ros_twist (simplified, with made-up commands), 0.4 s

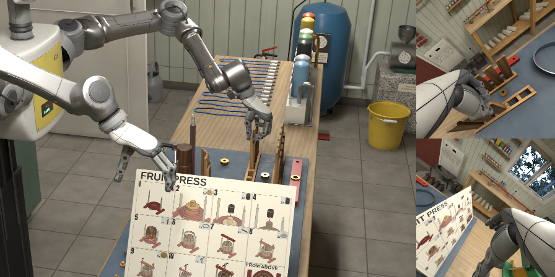R 536 -425 362, 0 0 -100, 100 0 0, 104, tips 9 -10 133, 25 112 135, 7 113 135, -11 113 131. L 715 284 146, -16 0 -99, -99 1 16, 4, tips 16 -36 136, 24 -56 132, 6 -57 129, -11 -44 71. Base. Camera 898 -1660 1110, -15 88 -45, 98 18 2

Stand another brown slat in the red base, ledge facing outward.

right_twist: {linear: {x: 0.000, y: 0.000, z: 0.000}, angular: {x: 0.00, y: 0.00, z: 0.00}}
right_gripper: {position: 0.104}
right_thumb: {thumb_x: 0.000, thumb_y: 0.000, thumb_z: 0.000}
right_index: {index_x: 0.000, index_y: 0.000, index_z: 0.000}
right_middle: {middle_x: 0.000, middle_y: 0.000, middle_z: 0.000}
right_ring: {ring_x: 0.000, ring_y: 0.000, ring_z: 0.000}
left_twist: {linear: {x: 0.001, y: 0.001, z: 0.027}, angular: {x: 0.00, y: 0.00, z: 0.00}}
left_gripper: {position: 0.000}
left_thumb: {thumb_x: 0.000, thumb_y: 0.000, thumb_z: 0.000}
left_index: {index_x: 0.000, index_y: 0.000, index_z: 0.000}
left_middle: {middle_x: 0.000, middle_y: 0.000, middle_z: 0.000}
left_ring: {ring_x: 0.000, ring_y: 0.000, ring_z: 0.000}
cmd_vel: {linear: {x: 0.000, y: 0.000}, angular: {z: 0.000}}
